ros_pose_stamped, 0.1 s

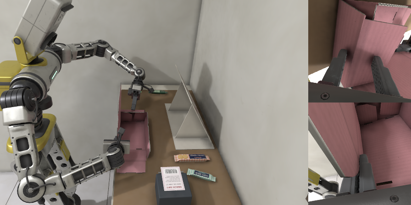R 380 -107 70, 0 94 -34, 100 -1 -3, 3. L 454 121 85, -18 -74 -65, 0 -66 75, 40. Base. Camera 432 -978 808, 10 85 -52, 99 -9 6
right_pose: {position: {x: 0.3800, y: -0.1067, z: 0.0699}, orientation: {x: -0.591, y: -0.568, z: -0.398, w: 0.412}}
right_gripper: {position: 0.0027}
left_pose: {position: {x: 0.4543, y: 0.1205, z: 0.0848}, orientation: {x: 0.908, y: -0.038, z: -0.084, w: 0.409}}
left_gripper: {position: 0.0401}
base: {forward: 0.0000, left: 0.0000, turn_left: 0.000}

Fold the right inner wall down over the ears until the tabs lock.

right_pose: {position: {x: 0.3799, y: -0.1061, z: 0.0679}, orientation: {x: -0.589, y: -0.570, z: -0.396, w: 0.413}}
right_gripper: {position: 0.0000}
left_pose: {position: {x: 0.4555, y: 0.1117, z: 0.0845}, orientation: {x: 0.924, y: -0.041, z: -0.101, w: 0.368}}
left_gripper: {position: 0.0398}
base: {forward: -0.0001, left: 0.0000, turn_left: 0.000}
